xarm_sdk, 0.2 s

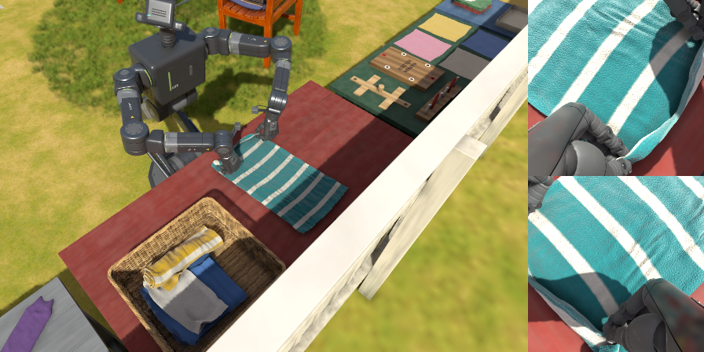R 495 -108 811, -68 0 -74, 69 34 -64, 0, tips 14 46 125, 22 52 126, 1 51 127, -13 47 122, -28 49 109. L 478 106 810, -68 0 -74, -69 34 64, 0, tips 18 -36 125, 22 -51 126, 5 -46 125, -13 -47 122, -27 -49 109. Base. Camera 1262 -702 1951, -41 45 -79, 72 69 2
right.set_servo_cartesian([494.7, -108.2, 810.7, -139.1, -13.4, 105.0])
right.set_gripper_position(0)
right.move_thumb(14.0, 46.2, 124.6)
right.move_index(22.2, 51.8, 126.2)
right.move_middle(1.2, 50.6, 126.6)
right.move_ring(-12.6, 47.3, 121.9)
right.move_little(-27.9, 48.8, 109.3)
left.set_servo_cartesian([478.1, 106.3, 810.1, 139.2, -13.2, -105.0])
left.set_gripper_position(0)
left.move_thumb(17.5, -36.2, 125.0)
left.move_index(22.0, -51.3, 126.0)
left.move_middle(5.0, -45.8, 124.9)
left.move_ring(-12.6, -47.1, 121.9)
left.move_little(-27.2, -48.9, 109.3)
base.move(0.0, 0.0, 0.0)

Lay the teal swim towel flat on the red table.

right.set_servo_cartesian([505.0, -107.8, 812.7, -137.9, -13.5, 104.7])
right.move_thumb(19.8, 83.6, 104.0)
right.move_index(18.1, 27.1, 114.2)
right.move_middle(5.2, 37.5, 119.5)
right.move_ring(-12.6, 48.3, 121.9)
right.move_little(-27.7, 49.5, 109.3)
left.set_servo_cartesian([491.9, 106.7, 812.1, 138.0, -13.7, -104.8])
left.move_thumb(20.3, -74.6, 104.9)
left.move_index(18.2, -29.0, 115.2)
left.move_middle(4.8, -37.2, 119.7)
left.move_ring(-12.5, -47.5, 121.9)
left.move_little(-27.5, -49.7, 109.3)
